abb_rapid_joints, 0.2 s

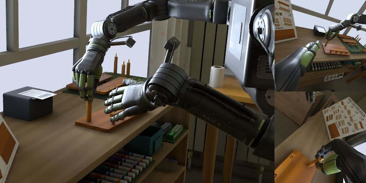R joints 89 38 -103 92 104 -38 -24, 512 -63 97, 2 5 -100, 35 94 5, 7, tips 14 36 124, 24 58 126, 6 59 125, -10 42 56, -22 41 51. L joints -6 52 10 121 103 -70 20, 337 203 156, -34 -75 -57, -93 37 7, 30, tips 56 -104 75, 26 -144 96, 5 -154 102, -17 -144 97, -39 -121 88. Torso joints 386. Base. Camera 372 1246 469, 0 -97 -26, -100 -1 6
T_ROB_R: MoveAbsJ [89.3,37.5,-103.1,91.9,104.3,-38.3,-23.8], vmax, fine, tool0;
T_ROB_R: g_MoveTo 7.2;
T_ROB_R: Set_thumb [13.8,36.1,124.3];
T_ROB_R: Set_index [24.0,57.6,125.6];
T_ROB_R: Set_middle [6.1,59.0,125.3];
T_ROB_R: Set_ring [-9.8,41.5,56.4];
T_ROB_R: Set_little [-21.6,41.4,50.9];
T_ROB_L: MoveAbsJ [-5.7,52.2,10.2,121.2,103.4,-70.4,19.8], vmax, fine, tool0;
T_ROB_L: g_MoveTo 29.8;
T_ROB_L: Set_thumb [55.6,-103.8,74.5];
T_ROB_L: Set_index [26.4,-143.8,96.4];
T_ROB_L: Set_middle [4.8,-153.5,102.2];
T_ROB_L: Set_ring [-17.2,-144.5,97.2];
T_ROB_L: Set_little [-39.3,-120.6,88.2];
Set_torso [385.6];
Set_base [0.0,0.0,0.0];

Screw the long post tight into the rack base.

T_ROB_R: MoveAbsJ [95.9,37.5,-112.5,98.4,88.4,-30.7,5.3], vmax, fine, tool0;
T_ROB_R: g_MoveTo 0.0;
T_ROB_R: Set_thumb [16.8,46.2,121.3];
T_ROB_R: Set_index [22.4,50.8,123.2];
T_ROB_R: Set_middle [5.9,53.8,123.0];
T_ROB_R: Set_ring [-10.3,42.9,55.6];
T_ROB_R: Set_little [-21.2,41.3,50.8];
T_ROB_L: MoveAbsJ [-5.6,52.3,10.3,121.3,103.5,-70.5,20.1], vmax, fine, tool0;
T_ROB_L: g_MoveTo 29.5;
T_ROB_L: Set_thumb [55.7,-103.8,75.0];
T_ROB_L: Set_index [26.4,-142.8,96.9];
T_ROB_L: Set_middle [4.8,-153.6,102.1];
T_ROB_L: Set_ring [-17.2,-144.5,97.1];
T_ROB_L: Set_little [-39.9,-123.0,85.0];
Set_base [-0.1,0.0,0.0];
